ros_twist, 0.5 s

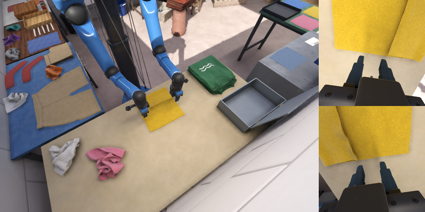R 532 -138 906, -7 0 -100, 100 -6 -7, 36. L 549 123 906, -7 0 -100, -100 6 7, 36. Base. Camera 1026 -262 1792, -46 24 -85, 54 84 -6

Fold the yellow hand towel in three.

right_twist: {linear: {x: 0.000, y: 0.000, z: 0.000}, angular: {x: 0.00, y: 0.00, z: 0.00}}
right_gripper: {position: 0.036}
left_twist: {linear: {x: 0.000, y: 0.000, z: 0.000}, angular: {x: 0.00, y: 0.00, z: 0.00}}
left_gripper: {position: 0.036}
cmd_vel: {linear: {x: 0.131, y: -0.007}, angular: {z: -0.016}}
